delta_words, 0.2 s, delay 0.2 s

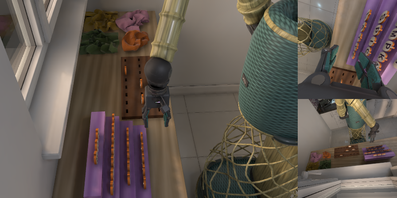R 33 826 757, 0 100 0, -100 0 -6, 60. Camera 1026, 1 69 72, 100 -1 0

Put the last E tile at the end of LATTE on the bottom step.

R right 30 up 24 near 22 tipaway 0
